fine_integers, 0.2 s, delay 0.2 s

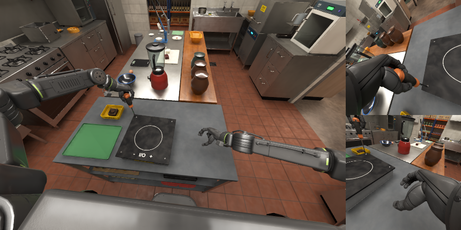R 417 -116 173, -10 51 -85, 98 21 1, 44, tips 13 11 105, 20 68 105, 6 68 105, -8 34 55, -18 33 50. L 583 311 258, -2 3 -100, -71 70 3, 25, tips 13 -19 104, 20 -56 105, 5 -58 105, -9 -36 47, -18 -35 43. Base. Head 6 52. Camera 129 9 722, 62 6 -78, 10 -99 0
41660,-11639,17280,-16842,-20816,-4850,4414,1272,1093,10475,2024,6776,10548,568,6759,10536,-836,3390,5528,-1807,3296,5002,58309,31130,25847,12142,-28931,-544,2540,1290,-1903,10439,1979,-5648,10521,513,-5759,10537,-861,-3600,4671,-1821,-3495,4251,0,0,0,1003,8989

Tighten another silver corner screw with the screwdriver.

41711,-11719,17249,-16835,-20802,-4867,4412,1290,1101,10477,2021,6782,10546,572,6759,10537,-846,3392,5448,-1787,3296,5014,58228,30616,26015,23160,-21132,-94,1024,1351,-3851,9824,1836,-4700,10252,497,-4776,10194,-871,-3613,4646,-1787,-3495,4253,0,24,2,1000,8989
